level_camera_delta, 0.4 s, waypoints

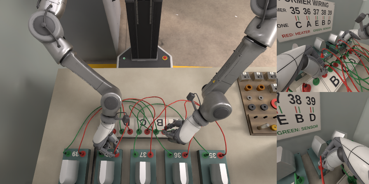R -129 754 60, 33 82 -47, -78 -5 -63, 0, tips 17 40 134, 18 59 136, 7 47 74, -11 43 65. L 89 741 147, -52 82 22, 38 0 92, 0, tips 17 -40 135, 19 -58 136, 7 -47 76, -11 -44 69. Base. Camera 844, -3 92 40, 100 4 0

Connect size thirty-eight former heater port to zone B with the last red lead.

R500513501500500500501t501508498i501491497m500500498r500501499 L500513501500500500500t502486495i502515494m500500495r500500495 B500500500
